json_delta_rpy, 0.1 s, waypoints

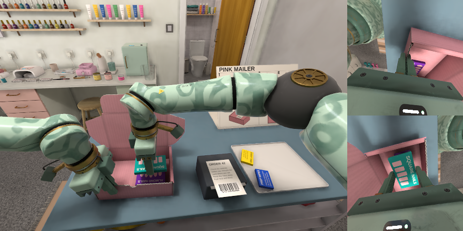R 461 71 941, 0 -2 -100, -100 -6 0, 55. L 395 173 907, 2 -27 -96, 100 6 0, 2. Base. Head 0 35. Camera 162 2 1313, 83 0 -56, 0 -100 0

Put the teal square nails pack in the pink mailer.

{"right": {"position": {"x": 1.4, "y": 5.8, "z": -22.0}, "rotation": {"roll": 0.6, "pitch": 0.1, "yaw": -3.4}, "grip": 0.48}, "left": {"position": {"x": -0.2, "y": -1.4, "z": 0.5}, "rotation": {"roll": -0.3, "pitch": 0.1, "yaw": 0.0}, "grip": 0.00}, "head": {"pan": -0.9, "tilt": 0.2}}
